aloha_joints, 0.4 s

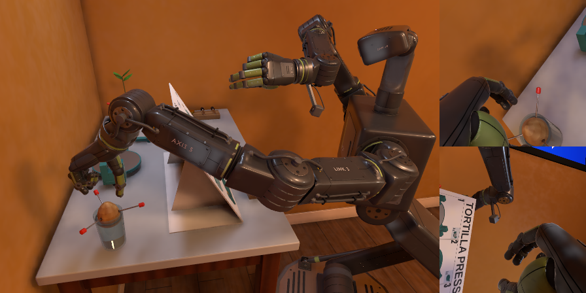R joints 143 1 -92 105 -134 70 -137, 412 173 336, 96 -8 -28, 19 90 38, 27, tips 15 25 124, 24 67 126, 6 68 125, -10 40 66, -21 39 60. L joints 107 43 -81 43 81 -76 2, 651 438 160, 0 1 -100, -100 -5 -1, 61, tips 15 -9 124, 24 -84 125, 6 -85 125, -10 -40 66, -22 -39 59. Torso joints 266. Base. Camera 272 882 547, 22 -85 -47, -97 -26 0
[1.876, 0.745, -1.408, 0.743, 1.408, -1.333, 0.032, 0.63, 0.015, -0.009, 0.124, 0.024, -0.084, 0.125, 0.006, -0.085, 0.125, -0.010, -0.040, 0.066, -0.022, -0.039, 0.059, 2.489, 0.010, -1.607, 1.841, -2.341, 1.217, -2.399, 0.28, 0.015, 0.025, 0.124, 0.024, 0.067, 0.126, 0.006, 0.068, 0.125, -0.010, 0.040, 0.066, -0.021, 0.039, 0.060, 0.266, 0.000, 0.000, 0.000]

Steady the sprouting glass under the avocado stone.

[2.012, 0.758, -1.372, 0.823, 1.365, -1.467, 0.082, 0.64, 0.015, -0.008, 0.125, 0.024, -0.085, 0.125, 0.006, -0.084, 0.126, -0.010, -0.040, 0.066, -0.022, -0.039, 0.060, 2.488, 0.009, -1.607, 1.839, -2.341, 1.216, -2.399, 0.29, 0.015, 0.025, 0.124, 0.024, 0.067, 0.126, 0.006, 0.068, 0.125, -0.010, 0.040, 0.066, -0.022, 0.039, 0.059, 0.266, 0.000, 0.000, 0.000]
